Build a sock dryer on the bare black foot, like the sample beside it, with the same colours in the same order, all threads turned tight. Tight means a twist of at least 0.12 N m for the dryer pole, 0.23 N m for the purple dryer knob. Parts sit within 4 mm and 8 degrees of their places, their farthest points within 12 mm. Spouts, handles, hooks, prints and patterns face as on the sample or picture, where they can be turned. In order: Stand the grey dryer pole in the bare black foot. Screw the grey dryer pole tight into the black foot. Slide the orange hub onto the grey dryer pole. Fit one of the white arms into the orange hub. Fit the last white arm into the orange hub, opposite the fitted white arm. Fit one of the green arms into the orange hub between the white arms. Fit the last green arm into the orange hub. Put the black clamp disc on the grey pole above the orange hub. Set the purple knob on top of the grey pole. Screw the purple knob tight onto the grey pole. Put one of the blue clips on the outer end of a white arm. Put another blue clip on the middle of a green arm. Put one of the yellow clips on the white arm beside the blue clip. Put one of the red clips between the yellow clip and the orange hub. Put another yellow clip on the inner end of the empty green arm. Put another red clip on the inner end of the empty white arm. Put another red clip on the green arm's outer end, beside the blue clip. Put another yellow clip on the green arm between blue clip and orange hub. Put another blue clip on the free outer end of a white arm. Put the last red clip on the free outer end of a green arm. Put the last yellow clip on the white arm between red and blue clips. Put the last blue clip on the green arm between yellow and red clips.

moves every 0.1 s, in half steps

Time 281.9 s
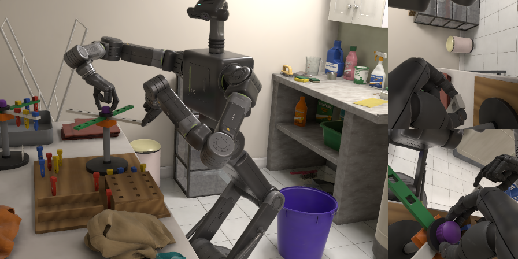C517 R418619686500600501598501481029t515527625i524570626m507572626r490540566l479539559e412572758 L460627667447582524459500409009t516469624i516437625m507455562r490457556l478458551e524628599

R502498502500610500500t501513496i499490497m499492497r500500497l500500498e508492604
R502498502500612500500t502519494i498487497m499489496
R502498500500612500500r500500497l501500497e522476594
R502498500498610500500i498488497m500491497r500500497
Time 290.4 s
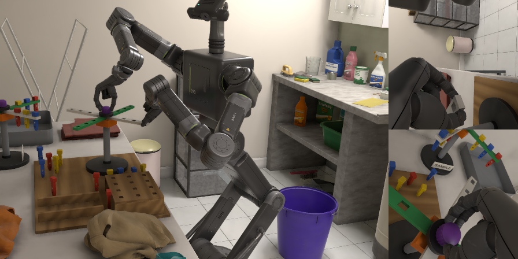C517 R419619685501600500408501538025t509527623i524567625m506568625r490540560l479540555e425541746 L460627667448582524459500409009t515470624i516437625m507455562r490457556l478458551e524628599

R502498502500486500500t512518495r500501497l500501498e496504511
Rt514518496i498492498l500501498 L502498502
hold
R499498496t508518495i498489497m501493498r499501499l500501498
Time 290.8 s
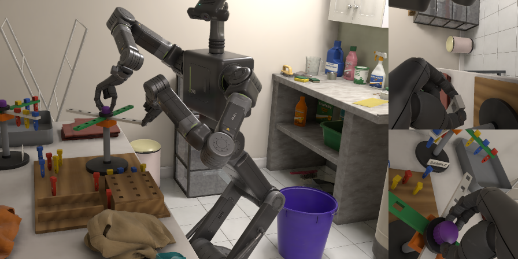C517 R419619686501600500406501533025t514527624i524569625m505565624r491541558l479541552e424542748 L460627668447582524459500409009t516470624i516437625m507455562r490457556l478458551e524628599

hold
hold
Rm500493497r500501499
R499498496498500500500t508528489i498484495m500488495
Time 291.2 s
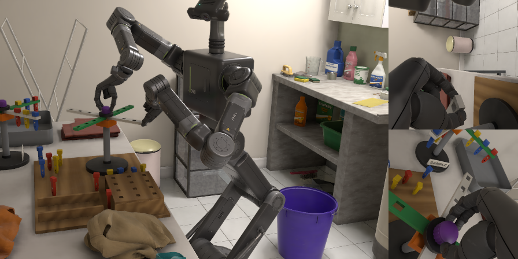C517 R419619686501600500406501533025t514527624i523569625m506565625r490542556l478541551e424542748 L460627667447582524459500409009t515470624i516437625m507455562r490457556l478458551e524628599

R499498494498508500500t509537483i498479493m500484492
R499498494498514502500t509538482m500483492r500501500
R499498494498518502500t510539482i497477492m499481491
R499498494498518500500m499480491
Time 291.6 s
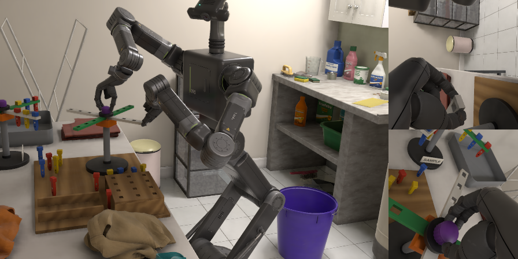C517 R419619686500600500410500543023t512529624i525568625m506565625r490543556l478541551e425542746 L460627667447582524459500409009t515470624i516437625m507455562r490457556l478458551e524628599

R499498494498518500500
R499498494498518500500
R501498494498520500500t514539482i495477492r500500499
R501498494498520500500
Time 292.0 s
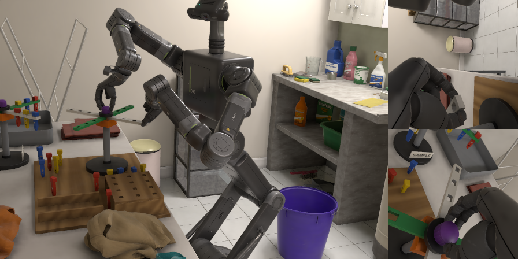C517 R419619686500600500416500555023t509529623i525567625m506566625r490543556l478541551e425542743 L460627667447582524459500409009t515470624i516437625m507455562r490457556l478458551e524628598

R501498496498520500500t516539482
R501498496498518500500t517539481
R501498496498514500500
R501498496498510500500
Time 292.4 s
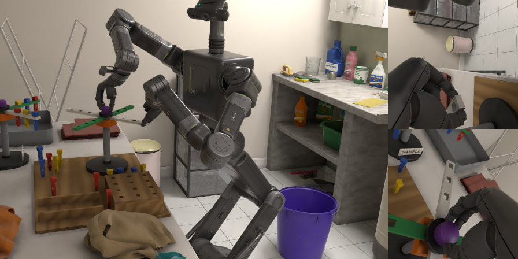C517 R419619686500600500423500564023t509529623i524568625m506566625r490543556l478541551e425543741 L460627667447582524459500409009t515470624i516437625m507455562r490457556l478458551e524628598

R501498496498508500500t519539481
R501498496498508500500
R501498496498508500500
R501498496498508500500
